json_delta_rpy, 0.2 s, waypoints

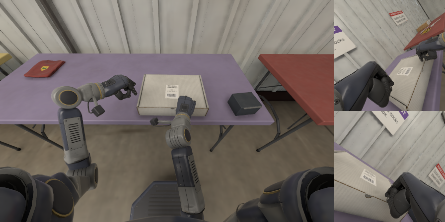R 498 -78 103, 62 -16 -77, 75 -19 64, 0, tips 21 44 80, 17 47 124, 6 44 74, -10 40 66, -22 39 59. L 497 145 186, 38 -39 -84, -59 60 -54, 0, tips 21 -44 80, 18 -47 124, 6 -44 74, -10 -40 66, -22 -39 60. Base. Camera 107 1 560, 61 0 -79, 0 -100 0

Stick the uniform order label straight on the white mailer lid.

{"right": {"position": {"x": -15.9, "y": 14.3, "z": -10.3}, "rotation": {"roll": -0.3, "pitch": -0.9, "yaw": 0.7}, "thumb": {"thumb_x": 0.6, "thumb_y": -0.6, "thumb_z": 0.7}, "index": {"index_x": 0.0, "index_y": 1.2, "index_z": 0.1}, "middle": {"middle_x": -0.1, "middle_y": 0.0, "middle_z": 0.6}, "ring": {"ring_x": 0.0, "ring_y": 0.0, "ring_z": -0.1}, "little": {"little_x": 0.4, "little_y": 0.2, "little_z": 0.2}}, "left": {"position": {"x": 0.1, "y": 0.0, "z": -0.3}, "thumb": {"thumb_x": 0.0, "thumb_y": -0.2, "thumb_z": -0.3}, "index": {"index_x": 0.2, "index_y": 0.1, "index_z": 0.2}, "middle": {"middle_x": -0.3, "middle_y": 0.3, "middle_z": -0.2}, "ring": {"ring_x": -0.2, "ring_y": -0.1, "ring_z": -0.5}, "little": {"little_x": -0.2, "little_y": -0.1, "little_z": -0.4}}}
